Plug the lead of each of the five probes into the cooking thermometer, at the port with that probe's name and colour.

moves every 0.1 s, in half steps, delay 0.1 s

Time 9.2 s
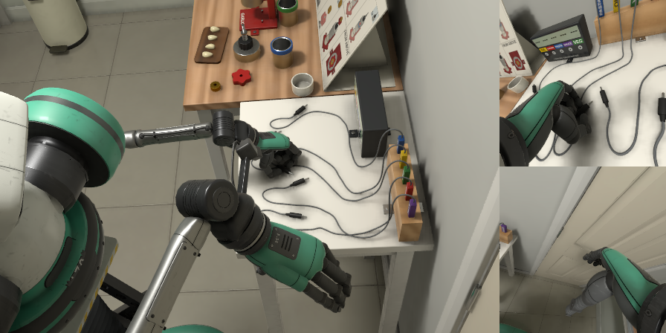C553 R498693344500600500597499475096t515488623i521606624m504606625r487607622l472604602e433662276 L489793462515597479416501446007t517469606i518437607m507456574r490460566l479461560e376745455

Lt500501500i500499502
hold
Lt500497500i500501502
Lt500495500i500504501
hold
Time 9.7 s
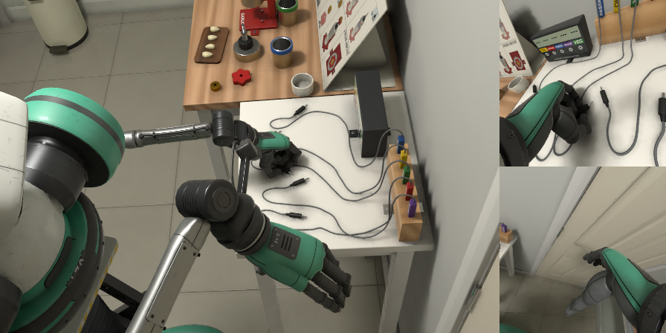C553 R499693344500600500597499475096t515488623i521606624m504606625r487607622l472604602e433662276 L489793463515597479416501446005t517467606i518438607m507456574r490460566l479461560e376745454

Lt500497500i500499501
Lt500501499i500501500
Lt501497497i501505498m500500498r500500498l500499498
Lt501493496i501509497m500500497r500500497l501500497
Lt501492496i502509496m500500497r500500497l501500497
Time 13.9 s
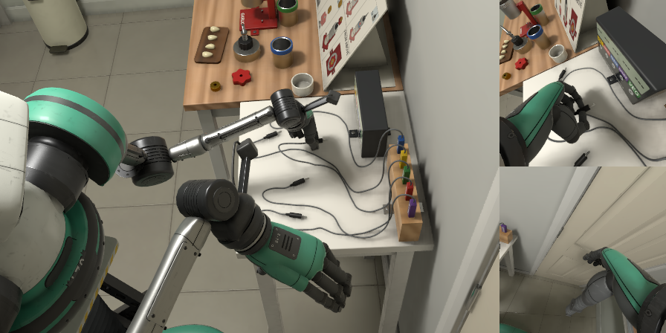C553 R499693344500600500597500475096t515488623i521606624m504606625r487607622l472604602e433662276 L510783473527593476504474403000t517463605i520442607m507455563r490457556l478458551e417753446

L552510498501508498500
L566514500501510498500
L558510499501508498500
L539502500
L519498501
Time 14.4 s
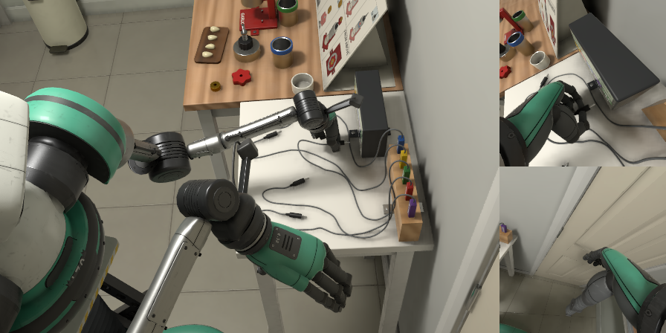C553 R499693344500600500597500475096t515488623i521606624m504606625r487607622l472604602e433662276 L523785473526593475498475403000t517463605i520442607m507455563r490457556l478458551e426750446

L504498500
hold
hold
L511500498
L522500498
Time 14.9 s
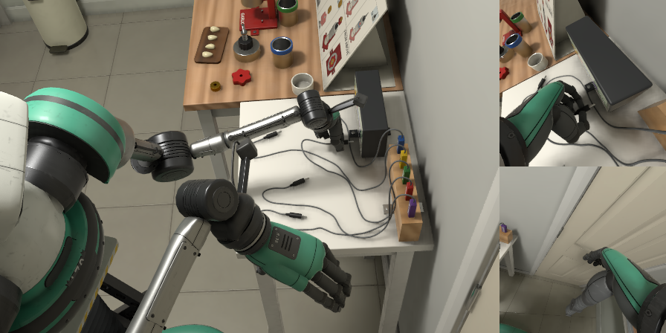C553 R499693344500600500597500475096t515488623i521606624m504606625r487607622l472604602e433662276 L526785473526593475498475403000t517463605i520442607m507455563r490457556l478458551e429749445

L522500500498500499500
L517500500
L515500499
L513498501
L507498498
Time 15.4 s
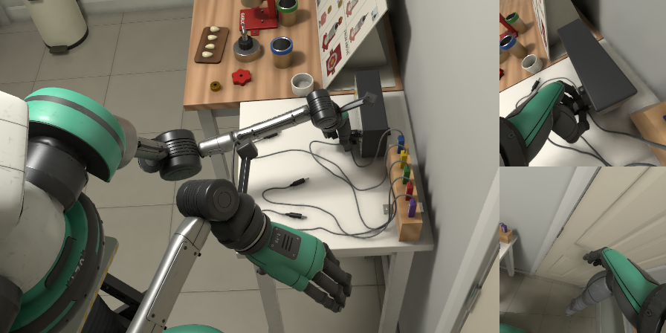C553 R499693344500600500597500475096t515488623i521606624m504606625r487607622l472604602e433662276 L530786473526593474498474404000t517463605i519442607m507455563r490457556l478458551e433748445

hold
hold
hold
L504498500
Lt502489495i501512494
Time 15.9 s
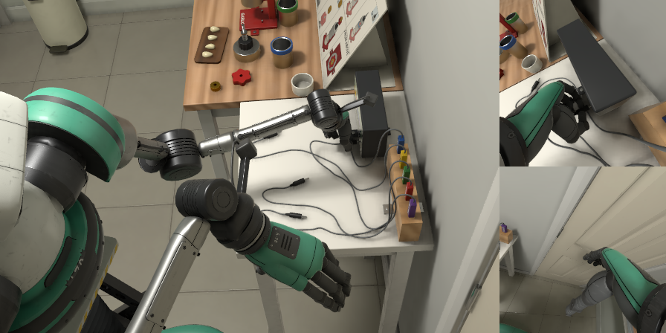C553 R498693344500600500597499475096t515488623i521606624m504606625r487607622l472604602e433662276 L530785473527593474498474403000t516463605i519442607m507455563r490457556l478458551e433747444

L507498498499498502500t504484491i503517490r499500501
L507498498501494503500t504483490i504517489r499500500
L509498499501490503500t504482489i504518488
L511500498501488503500
L513500499499488502500t505482489
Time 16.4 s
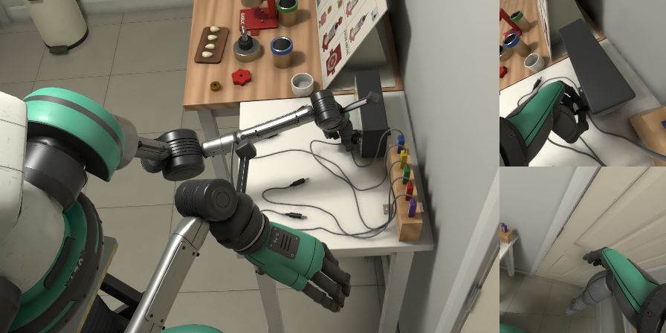C553 R498693344500600500597499475096t515488623i521606624m504606625r487607622l472604602e433662276 L531785473526594476505474403000t515462605i519443607m507455563r490457556l478458551e436746443

L513498499499490504500
L516496497499494502500
L522496498
L529498498
L533498498
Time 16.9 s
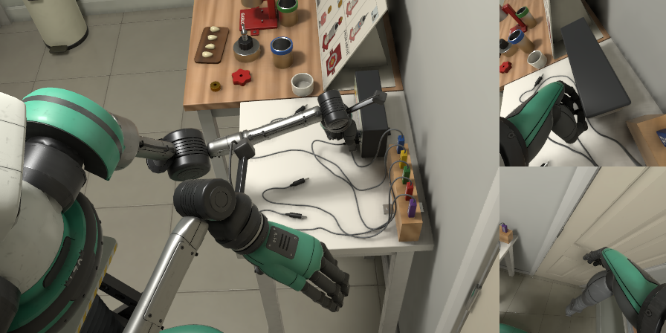C553 R498692344501600500597499475096t515488623i521606624m504606625r487607622l472604602e433662276 L533785473526594477511474404000t513462604i518443607m507455563r489457556l478458551e440744442

L536500496
L534504496
L532502495
hold
hold
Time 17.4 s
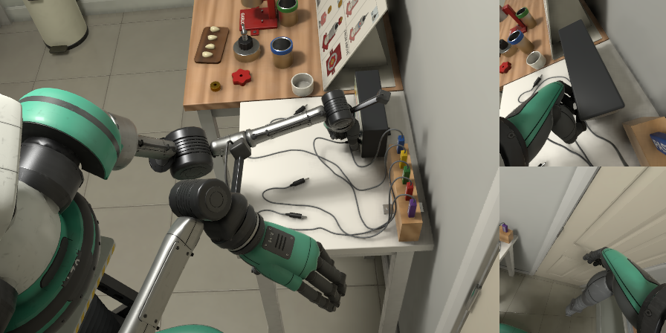C553 R497692344501600500597499475096t515488623i521606624m504606625r487607622l472604602e433662276 L534785473526594478511474404000t512462604i518442607m507455563r489457556l478458551e442743442

hold
L525502497
L519502496
L510502497
L505502498e495500509
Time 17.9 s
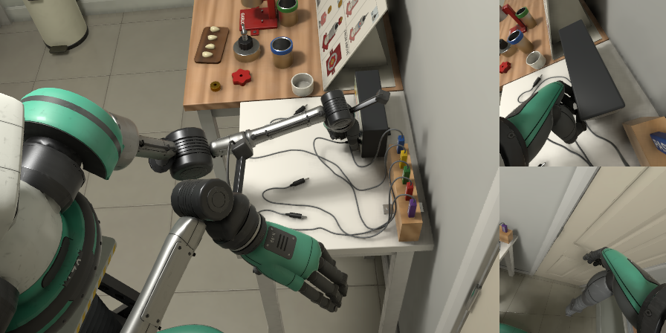C553 R498692344501600500597499475096t515488623i521606624m504606625r487607622l472604602e433662276 L534785473527594478511474404000t512462604i518442607m507455563r489457556l478458551e441744442

L501502498
L497500497
L499500497
hold
hold
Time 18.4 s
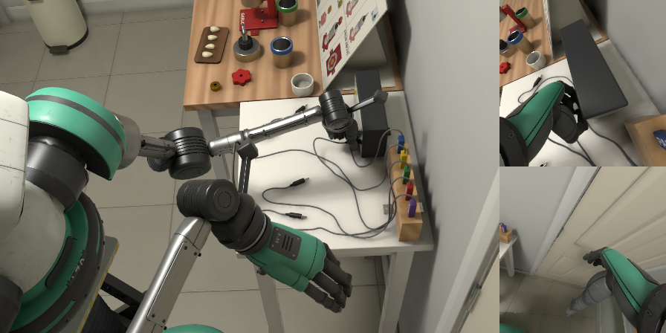C553 R499693344500600500597500475096t515488623i521606624m504606625r487607622l472604602e433662276 L533785473526594477510474404000t515462605i519443607m507455563r489457556l478458551e439745443

Lt504487492i503514492
Lt501495498i501505498
Lt500501500i501500500
Lt500501500i500499500
Lt500502500i499499499
Lt500502500i499498499
Lt500506502i499494500m500500502r500501501l500501501
Lt502508501i499492501m500501506r500500503
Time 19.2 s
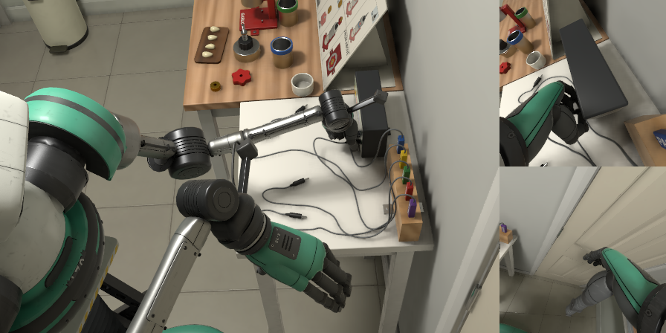C553 R499693344500600500597500475096t515488623i521606624m504606625r487607622l472604602e433662276 L533785473526594477510474404005t514466605i518439607m507455563r490457556l478458551e439745443

Lr500501505l501502505
Lt502503500i500498500m500500506r501503505l501501503
Lm500500506r500502505l501501506
Lr500501504
Ll500501504
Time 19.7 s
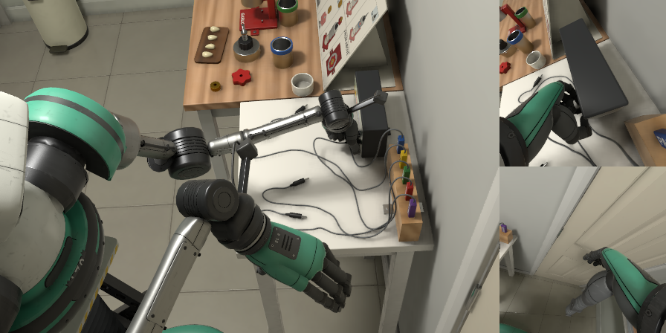C553 R499693344500600500597500475096t515488623i521606624m504606625r487607622l472604602e433662276 L533785473526594477510474404013t517472606i518433607m507456573r490460564l479461558e439745443

Lr500500502l500500502
L498498499
L494488500r500500501
L488476498
L471466487503502499500
L453464471505506498500
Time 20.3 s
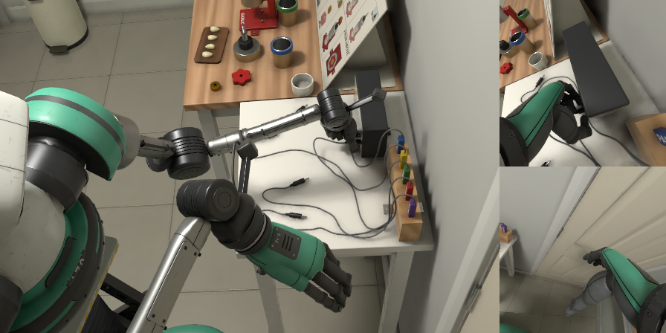C553 R499693344500600500597500475096t515488623i521606624m504606625r487607622l472604602e433662276 L531782472526594477510474404013t517472606i518433607m507456574r490460566l478461560e436746444

L439476453508510497500
L428492436510514495500
L422500430512514496500
L422502430512514496500e412524496
L424502430510516495500e413516499
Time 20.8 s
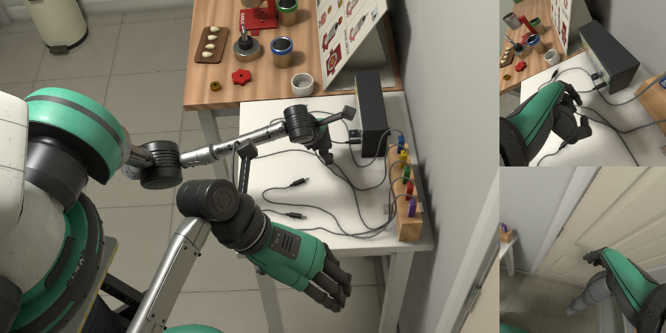C553 R499693344500600500597500475096t515488623i521606624m504606625r487607622l472604602e433662276 L513778458528594484499483401013t517472606i518433607m507456574r490460566l478461560e415755442

L424502430510516495500e413512497
L423502428510514495500e416506496
L423502428510514495500
L427500434510514495500
L434502438510514495500
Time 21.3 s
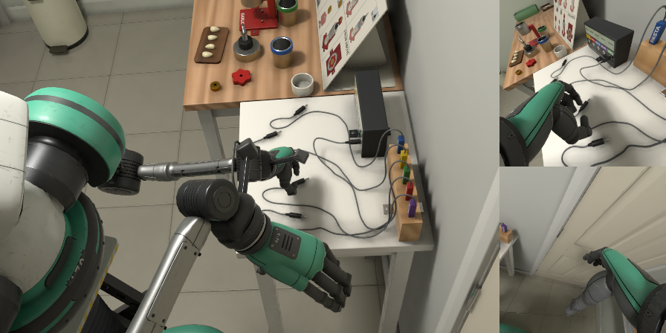C553 R499693344500600500597500475096t515488623i521606624m504606625r487607622l472604602e433662276 L493778440532594490485495401013t517472606i518433607m507456574r490460566l478461560e392756442

L451502456508510497500
L470502472504506500500
L488500487
L497500497
Le502498507
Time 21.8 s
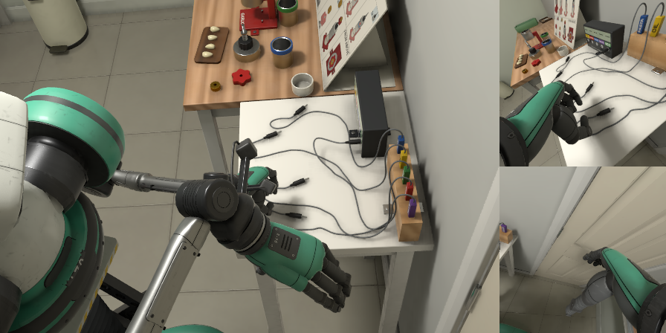C553 R499693344500600500597500475096t515488623i521606624m504606625r487607622l472604602e433662276 L483778431533594493478500402013t517472606i518433607m507456574r490460566l478461560e385754442

hold
hold
L510510497501500503500
L524522494502500505500
L542538490501502509500
